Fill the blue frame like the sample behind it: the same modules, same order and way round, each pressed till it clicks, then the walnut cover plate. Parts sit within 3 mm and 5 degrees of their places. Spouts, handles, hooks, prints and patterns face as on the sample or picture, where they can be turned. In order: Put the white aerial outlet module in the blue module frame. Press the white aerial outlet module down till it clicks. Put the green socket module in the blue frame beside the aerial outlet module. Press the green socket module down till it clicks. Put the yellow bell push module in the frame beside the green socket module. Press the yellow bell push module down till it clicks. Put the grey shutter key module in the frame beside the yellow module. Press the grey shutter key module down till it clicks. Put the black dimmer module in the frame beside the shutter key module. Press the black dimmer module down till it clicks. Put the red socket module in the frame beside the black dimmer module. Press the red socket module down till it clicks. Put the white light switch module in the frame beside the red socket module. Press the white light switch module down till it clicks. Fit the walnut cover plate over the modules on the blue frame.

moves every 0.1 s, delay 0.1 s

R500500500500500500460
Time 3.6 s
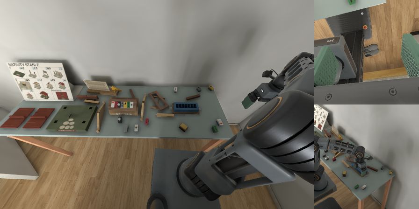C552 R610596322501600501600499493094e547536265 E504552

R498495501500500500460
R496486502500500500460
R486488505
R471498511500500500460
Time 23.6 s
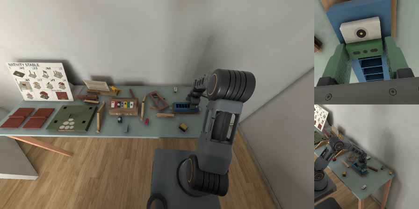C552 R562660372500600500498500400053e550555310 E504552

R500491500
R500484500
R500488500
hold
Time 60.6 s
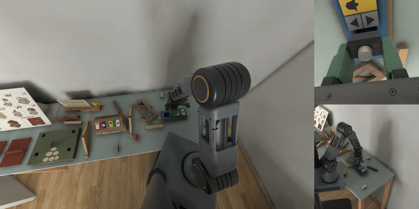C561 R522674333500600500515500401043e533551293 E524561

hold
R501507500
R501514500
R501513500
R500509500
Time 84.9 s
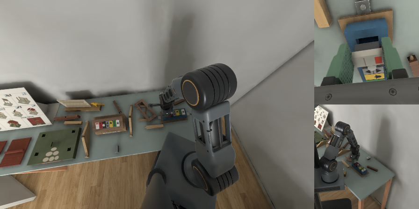C561 R510676331500600500484500599043e527553293 E524561

R500507500
R500507500
R500508500
R500508500
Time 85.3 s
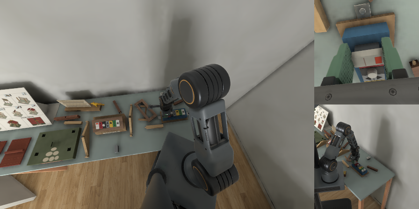C561 R510680332500600500485500599043e526555295 E524561

R500510500
R500509500
hold
hold
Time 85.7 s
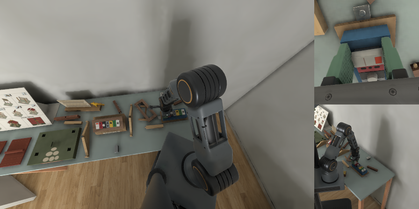C561 R510681332500600500485500599043e525556296 E524561

R500502500
R500501500500500500510
R500500500500500500507
hold
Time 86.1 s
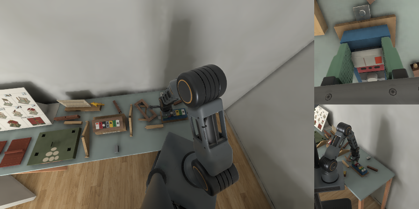C561 R510681332500600500485500599043e525556296 E524561

hold
R500498500
R500491499
R500485499499500500500
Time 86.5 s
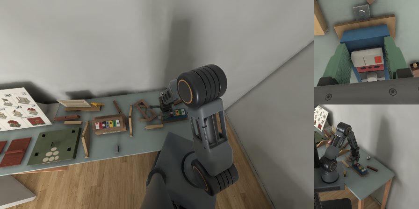C561 R510681332500600500485500599050e525556296 E524561

R500489499
hold
R500500500
R500500500500500500475
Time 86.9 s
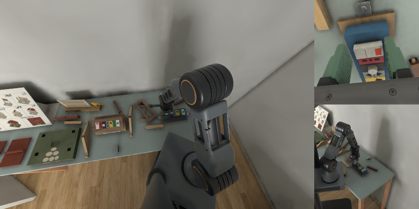C561 R510677331500600500485500599050e526553293 E524561

hold
hold
hold
hold
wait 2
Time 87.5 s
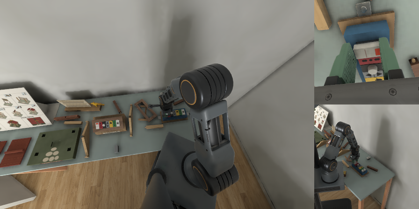C561 R510677331500600500485500599027e526553293 E524561

hold
hold
R500503500
R500506500
R500508500
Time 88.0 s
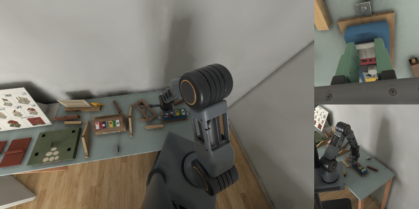C561 R510678331500600500485500599025e526554294 E524561

R500508500
R500510500
R500513500
R500516500
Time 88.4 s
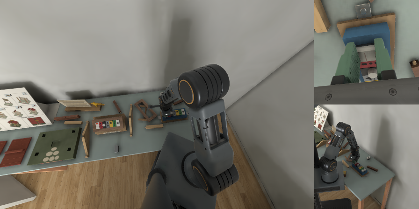C560 R510679332500600500485500599025e525555295 E524561

R501518500
R501518500
hold
hold
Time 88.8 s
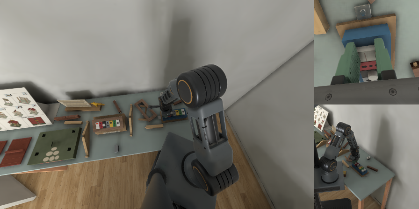C560 R510681332500600500485500599025e525556297 E524561

R500506500
R500497501499500501540
R496487502499500501540
R491479503500501500540
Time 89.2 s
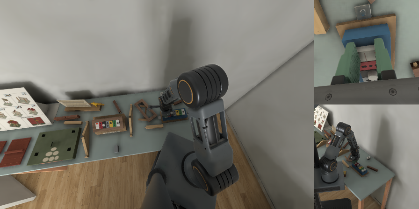C561 R510679331500600500485500599025e526554294 E524561

R484483506500507500540
R478491509500513500540
R474498510500516500540
R472501510500517500540
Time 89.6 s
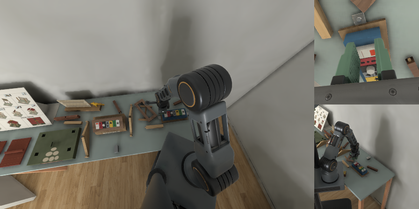C561 R503673334500600500495500600025e524553292 E524561

R471503511500517500540
R471504511500516500540
R472505511500516500540
R473505511500517500535
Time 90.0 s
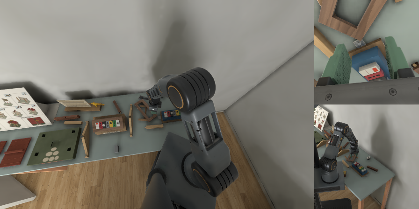C561 R491674339500600500521500598056e517558294 E524561

R474506510500517500500
R477507509500516500500
R481509507500516500500
R484510506501517500500
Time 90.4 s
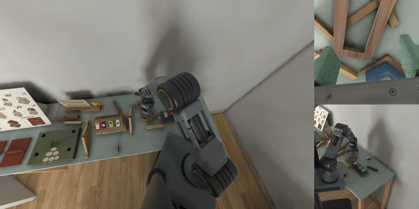C561 R478677344500600499548501588091e510566297 E524561

R489511504501517500500
R493511503500517500500
R496510502500516500500
R498507501500515500500
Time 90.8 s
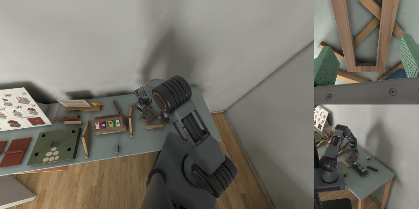C561 R474681345500600499567500575091e508570299 E524561

R500504500500510500500
hold
hold
hold
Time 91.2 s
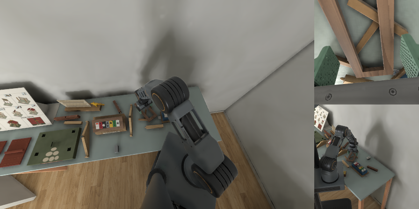C561 R473684346500600499577500564091e507572299 E524561

R497502503
R495505506
R495509505500499500500
R497511503
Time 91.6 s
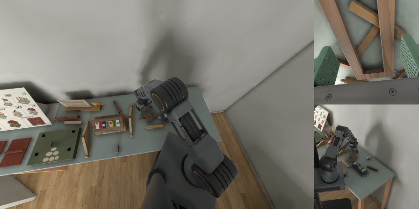C561 R472685347500600499577500564091e506573300 E524561

R499513501
R500514500
R500509500
R500503500
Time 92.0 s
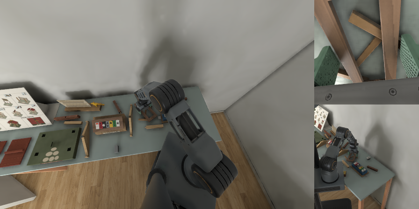C561 R471690348500600499576500565091e505578302 E524561

hold
R500500500500500500460
R500500500500500500460
R500500500500500500460
hold
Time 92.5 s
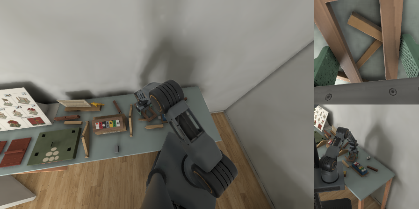C561 R471691348500600500576500564085e505578302 E524561

R500500500500500500460
R500500500500500500490
R500499500500500501490
R500493500500500501490
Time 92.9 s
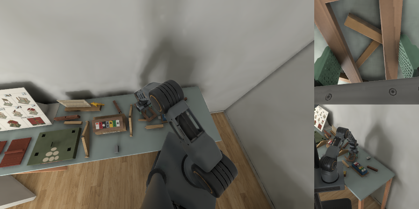C561 R471691348500600500576500565083e505578302 E524561

R501484500
R501473500
R502466500500499499500
R508461498500492499500
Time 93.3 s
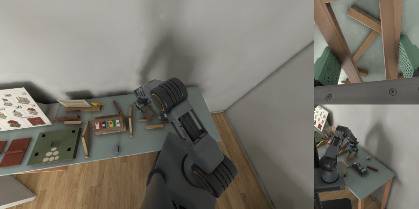C561 R472680348500600500576500565083e507571299 E524561

R517463495500485500500
R532478492499481500500
R543495490499481500500
R548503489500481500500
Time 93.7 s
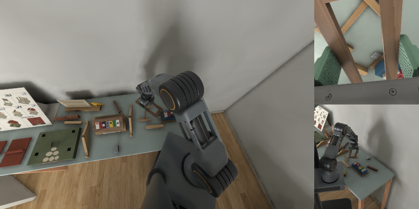C561 R482670345500600500559500581083e513561295 E524561

R549504488500481500500
R549504488500481500500
R549504488500481500500
R548504488500481500500
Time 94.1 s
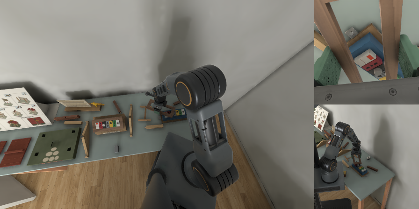C561 R504672340499600500533500594083e524555294 E524561

R545504489500481500500
R539505490499481500500
R532506492500481499500
R522508495500481499500
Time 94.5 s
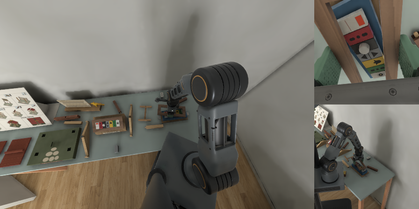C561 R524674335499600500501500600083e534551294 E524561

R513508497500482500500
R505505499500490500500
R501501500500497500500
hold
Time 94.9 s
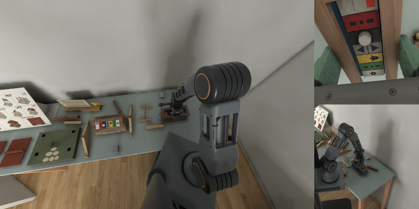C561 R527677334500600500485500599083e536552295 E524561

R500500500
R500500500501500500500
R501502498506500503500
R502505497510501506500
